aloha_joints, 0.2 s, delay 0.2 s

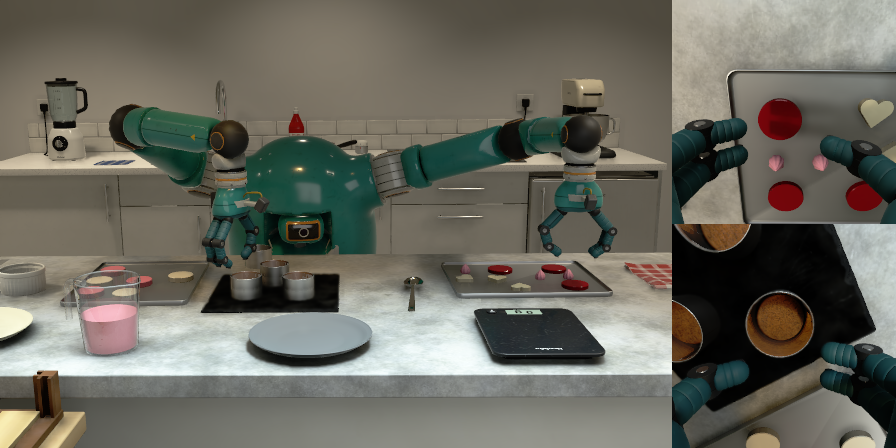R joints 141 53 -98 84 117 -85 84, 552 -95 72, 1 1 -100, 88 -47 0, 53, tips 0 -35 133, 12 35 134, -12 35 134. L joints 132 95 -102 64 -73 95 -97, 518 566 73, 1 0 -100, -2 -100 0, 54, tips 0 36 133, 12 -35 134, -12 -35 134. Torso joints 374. Base. Camera 2003 127 448, -98 -2 -21, -2 100 -1
[2.299, 1.658, -1.778, 1.113, -1.280, 1.666, -1.684, 0.43, 0.000, 0.036, 0.133, 0.012, -0.035, 0.134, -0.012, -0.035, 0.134, 2.454, 0.933, -1.712, 1.472, 2.047, -1.485, 1.465, 0.42, 0.000, -0.035, 0.133, 0.012, 0.035, 0.134, -0.012, 0.035, 0.134, 0.374, 0.000, 0.000, 0.000]

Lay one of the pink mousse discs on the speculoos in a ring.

[2.296, 1.657, -1.779, 1.114, -1.279, 1.664, -1.684, 0.43, 0.000, 0.036, 0.134, 0.012, -0.035, 0.134, -0.012, -0.035, 0.134, 2.479, 1.208, -1.750, 1.707, 2.027, -1.486, 1.421, 0.42, 0.000, -0.036, 0.133, 0.012, 0.035, 0.134, -0.012, 0.035, 0.134, 0.375, 0.000, 0.000, 0.000]
